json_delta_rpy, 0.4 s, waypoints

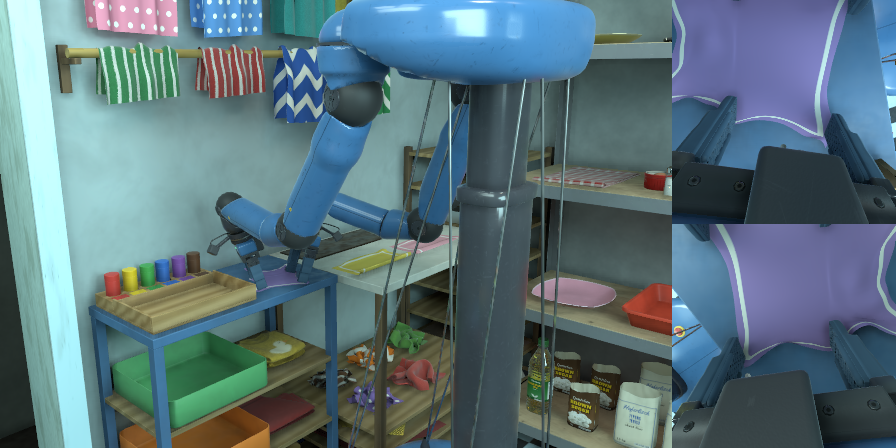R 518 -33 747, 12 28 -95, 92 -40 0, 89. L 565 73 747, -14 -26 -96, -88 48 0, 93. Base. Camera -752 1151 1323, 66 -71 -24, -73 -68 -1

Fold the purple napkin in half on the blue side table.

{"right": {"position": {"x": -2.5, "y": -11.3, "z": -6.3}, "rotation": {"roll": -1.5, "pitch": 1.0, "yaw": 3.2}}, "left": {"position": {"x": -1.1, "y": 7.0, "z": -7.3}, "rotation": {"roll": 0.8, "pitch": -0.4, "yaw": 4.5}, "grip": 1.00}}
